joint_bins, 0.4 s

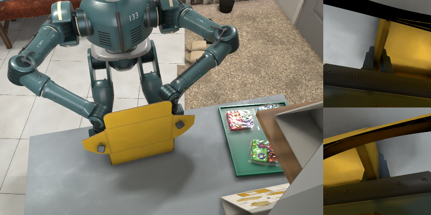R joints 100 26 -118 90 -80 67 -124, 493 -116 774, 1 0 -100, 6 -100 0, 9. L joints 100 32 -110 97 97 -74 66, 471 125 806, 0 -1 -100, 7 -100 1, 15. Torso joints 277. Base. Camera 1147 -24 1824, -61 11 -79, 19 98 -1

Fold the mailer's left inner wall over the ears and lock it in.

128 128 128 128 128 128 128 1 121 127 125 126 122 133 128 1 128 128 128 128
